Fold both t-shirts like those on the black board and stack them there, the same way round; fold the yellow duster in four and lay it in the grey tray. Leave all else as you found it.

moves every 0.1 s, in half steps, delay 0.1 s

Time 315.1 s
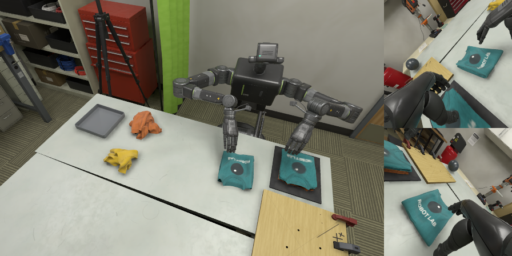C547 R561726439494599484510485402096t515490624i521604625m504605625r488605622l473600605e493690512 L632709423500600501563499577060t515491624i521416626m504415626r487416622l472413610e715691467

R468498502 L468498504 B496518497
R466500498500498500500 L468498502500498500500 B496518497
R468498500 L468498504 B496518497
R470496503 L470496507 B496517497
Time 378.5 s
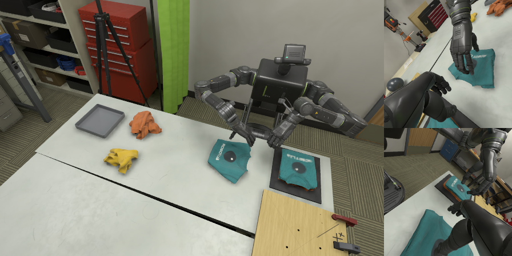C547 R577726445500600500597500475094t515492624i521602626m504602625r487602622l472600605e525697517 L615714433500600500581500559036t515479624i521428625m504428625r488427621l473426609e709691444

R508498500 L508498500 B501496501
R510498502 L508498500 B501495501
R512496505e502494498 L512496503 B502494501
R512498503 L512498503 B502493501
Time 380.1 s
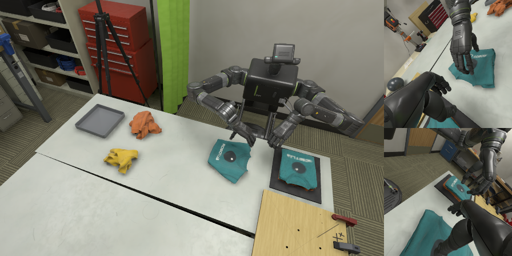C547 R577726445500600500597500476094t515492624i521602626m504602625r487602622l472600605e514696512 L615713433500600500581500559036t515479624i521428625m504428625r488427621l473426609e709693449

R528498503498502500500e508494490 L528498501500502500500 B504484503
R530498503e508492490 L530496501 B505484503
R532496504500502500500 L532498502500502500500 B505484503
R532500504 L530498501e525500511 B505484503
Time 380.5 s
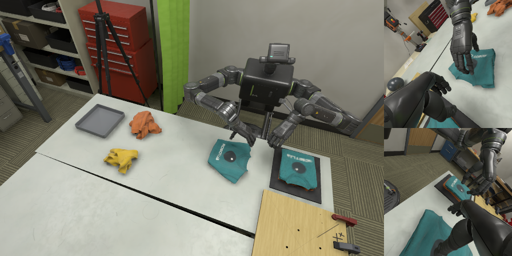C547 R577726445500600500597500476095t515492624i521602626m504602625r487602622l472600605e509695509 L615713433499600500581501559036t515479624i521428625m504428625r488427621l473426609e708694451

R532498504500502500500 L530498501e527498513 B505483503
R532498504 L532496502500502500500 B505482504
R532496504 L532498502 B505482504
R532498504 L532498502 B505482503
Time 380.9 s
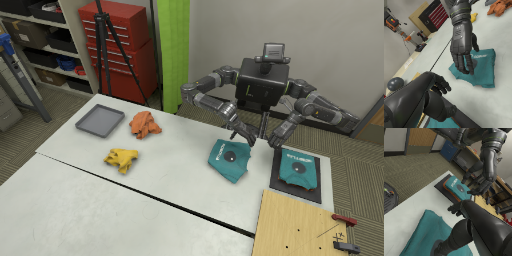C547 R577726445500600500597500476095t515492624i521602626m504602625r487602622l472600605e505694506 L615713433499600500581501559036t515479624i521428625m504428625r488427621l473426609e708694455

R532498504500502500500 L532498502 B505483503
R534498504 L532498502500502500500 B505482503
R534498504 L532498502 B505482504
R534496504 L532498502 B505482503
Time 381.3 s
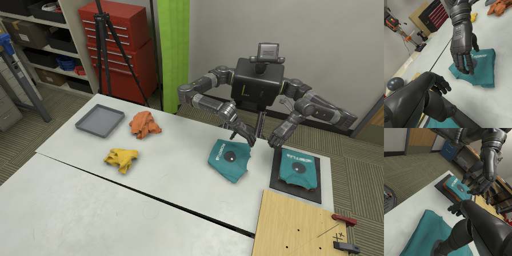C547 R577726445500600500597500476095t515492624i521602626m504602625r487602622l472600605e501694502 L615714433499600500581501559036t515479624i521428625m504428625r488427621l473426609e707695459

R532498504500502500500 L532498502 B505483503
R530498503 L532498502500502498500 B505483503
R532498504 L530496501 B505483504
R530498503498502498500 L530496501 B505483504
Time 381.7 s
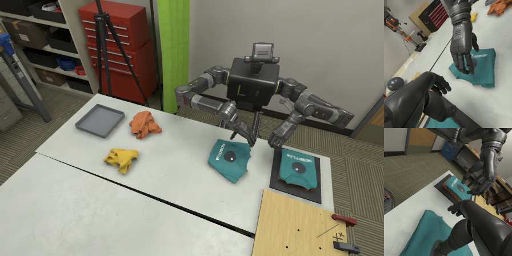C547 R577726445499600500597501476095t515492624i521602626m504602625r487602622l472600605e497693498 L616714432500600500581500559036t515479624i521428625m504428625r488427621l473426609e705696463

R530498503e515492489 L528498503500502500500 B505484503
R528498503 L528498503 B505484503
R528498503500502500500 L528498501 B505485503
R526498503 L526496501 B504485503
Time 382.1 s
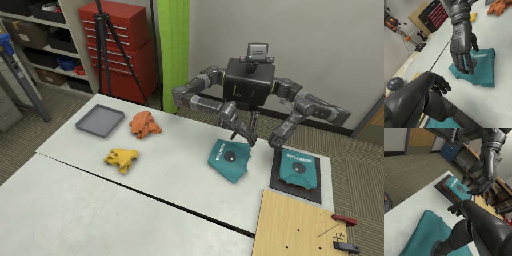C547 R578726445500600500597500476095t515492624i521602626m504602625r487602622l472600605e494692495 L616714433500600500581500559036t515479624i521428625m504428625r488427621l473426609e704697467

R524498503 L526498501 B504486502
R526498505 L524498503500502500500 B504486502
R524496505 L522498503 B504486503
R522498503500502500500 L522498501 B503487503
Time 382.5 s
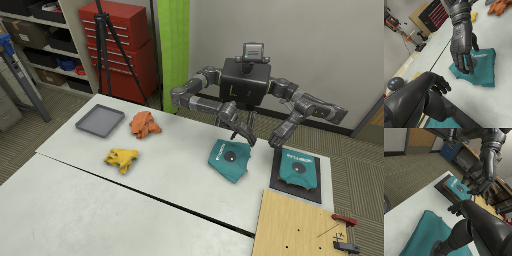C547 R578726445500600500597500476095t515492624i521602626m504602625r487602622l472600605e491691492 L616714432500600500581500559036t515479624i521428625m504428625r488427621l473426609e702698471

R520498503 L520496501 B503488502
R520498503 L520496503 B503489502
R518498503 L518498503500502500500 B503490502
R516498503 L516498501 B503491502
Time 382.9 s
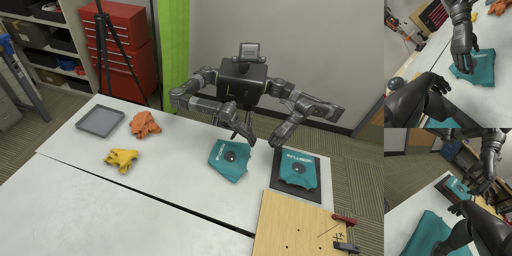C547 R578726445500600500597500476095t515492624i521602626m504602625r487602622l472600605e489691489 L616713433500600500581500559036t515479624i521428625m504428625r488427621l473426609e700698475

R516498503 L514498501e507494510 B503491501
R514498503 L512496503 B503492502
R510498504 L510496502 B502493501
R510498504 L510498502 B501494501
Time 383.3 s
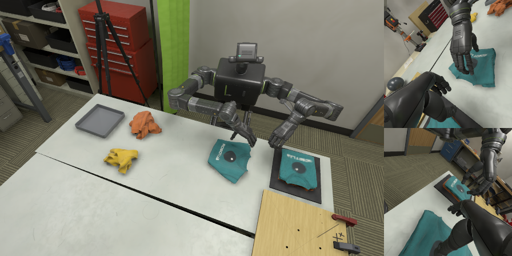C547 R578726444500600500597500476095t515492624i521602626m504602625r487602622l472600605e488690487 L616713432500600500581500559036t515479624i521428625m504428625r488427621l473426609e699698478

R510498502500502500500 L510498502 B501495501
R506496502 B501496501
R504498502 L506498502 B501496501
R502498502
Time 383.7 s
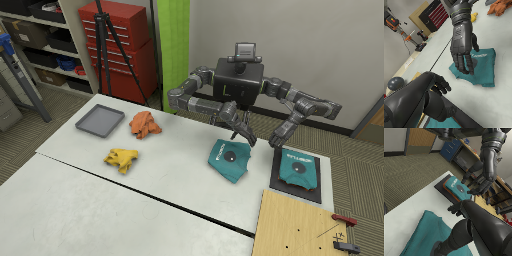C547 R578726445500600500597500475095t515492624i521602626m504602625r487602622l472600605e488690486 L616713433500600500581500559036t515479624i521428625m504428625r488427621l473426609e698698480

hold
hold
hold
L500498502
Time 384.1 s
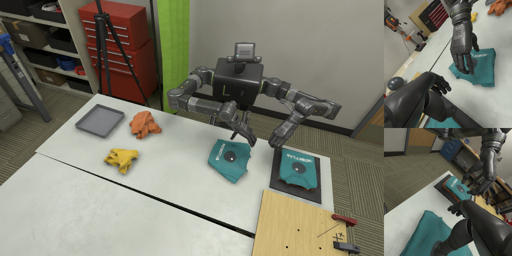C547 R578726445500600500597500475095t515492624i521602626m504602625r487602622l472600605e487690486 L616714433500600500581500559036t515479624i521428625m504428625r488427621l473426609e698698480

R498498502
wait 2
R487500475500514500500t500504500i500498500m500496500r500496500l500496502 L494502504500514500500t500497500i500502500m500503500r500503500l500502500
R476502449500528500500t500510500i500492500m500490500r500491500l500491504 L488508505500528500500t500493499m500502500
R469502430500536500500t500511500i500492500m500488500r500489500l500490504 L482514505500536500500t500498500i500501500m500502500r500501500
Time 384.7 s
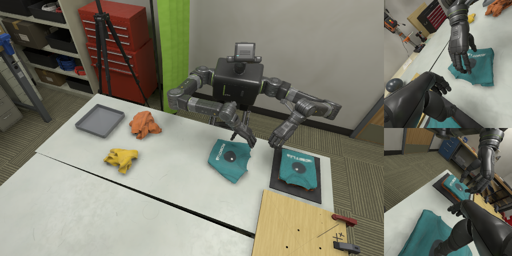C547 R577726442500600500595500470089t515495625i521599626m504599625r487599622l472598606e487690486 L616714433500600500584500554033t515477624i521429625m504429625r488429621l473427609e698698480

R471502431500536500500t500510500i500494499m500488500r500489500l500489503 L482512505500536500500t500494499i500502500m500502500r500501500
R471502431498536500500t500511500i500493499m500488500r500489500l500489501e510490496 L482512507500536500500t501487497i500507499m500504499
R471504431498536500500t500511500i500491499m500488500r500488500l500488500e510492496 L484512507498536500500t500502500i500501500m500501500
R471502431498536500500t500510500i500490500m500488500r500488500l500489500e514490495 L484512507498536500500m500499500
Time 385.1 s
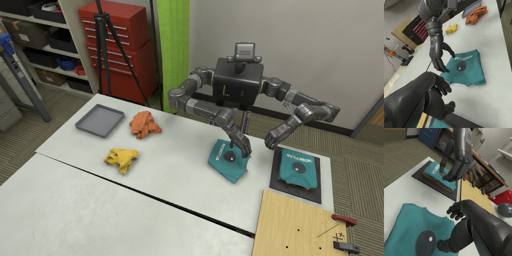C547 R571727427500600500585500448062t515509625i521589626m504583625r487585622l472583610e488689486 L612717433500600500595500532019t516467623i521434625m504432625r488430621l473428609e696700478

R471504433500536500500t500510500i500488500m500488500r500488500l500495500 L484512505500536500500
R471502431498534500500t500509500i500488500m500495500r500495500l500495500 L484512505500536500500
R473504435498532500500t500504500i500492500r500496500l500498500 L482514505500534500500
R482510451498522500500t501507498i500497499m500496499r500497500l500497500 L480524507500528504500
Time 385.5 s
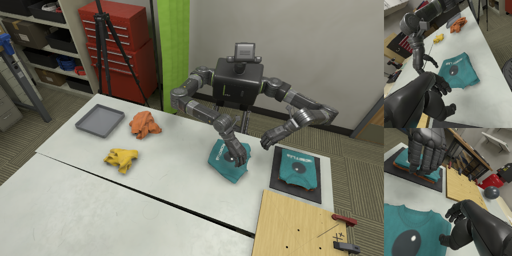C547 R565728413500600500570500429037t515521625i521574625m504572625r487573622l472574609e491688485 L609720434500600499600500508029t515475624i521432625m504431625r488430621l473428609e693702474

R495518472t500501500i500498500m500497500 L474532509502520508500
R503526484t500505499i500497500m500499500 L472540509502516510500
R505526484t501514497i500491499m500498499 L470540509501516512500
R505526484t500499500i500499500m500499500 L470542509501514512500e492520496
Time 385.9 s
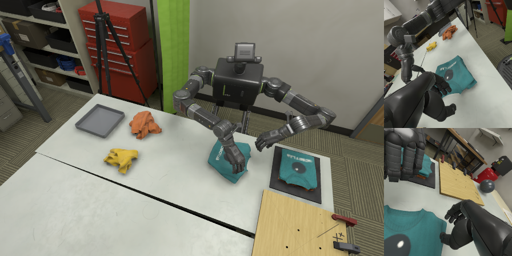C547 R564732407500600500565500424030t515525624i521570625m504570625r488570622l472572609e495690483 L604727435495600501600505494030t515476624i521431625m504431625r488430621l473428609e690706472

R505526484t501507499i500496499m500497499 L470542509501514512500
R503526484t499493502i500503501m500501501 L470540509500514510500
R505524484 L470540509499516512500
R505526484 L470542509501516512500
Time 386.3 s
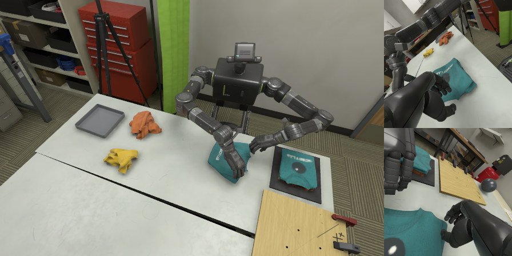C547 R565738403500600500566500424024t515529624i521568625m504568625r488570622l472572609e498693481 L598736437487599502598513484030t515476624i521431625m504431625r488430621l473428609e689710471

R505524484 L472540507502514510500
R502520492 L482528505500508506500
R500516498e508504496 L490518506
R498514504 L498512504
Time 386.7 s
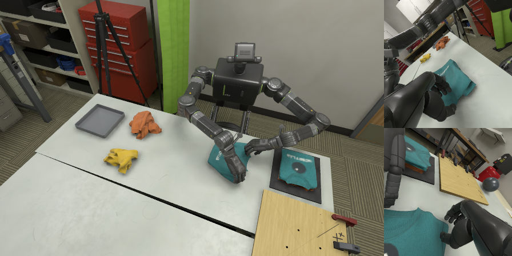C547 R566743400500600500566500424029t515525624i521569626m504569625r488570622l472572609e502697480 L594743438482598504595519476030t515476624i521431625m504431625r488430621l473428609e686715470

R498512502 L498512504500500500500
R498514502 L498512502
R498516502 L498512502
R500516504 L498512502
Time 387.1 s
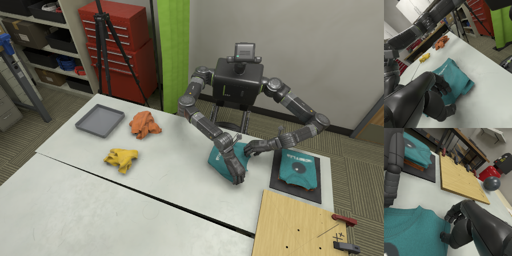C547 R566746400500600500565500424029t515525624i521569626m504569625r488570622l472572609e501697480 L593746438481598504595519476030t515476624i521431625m504431625r488430621l473428609e686717470

R500514504 L498512502
R498512502 L498512502
R498512502 L498510502
R498508502 L498506502
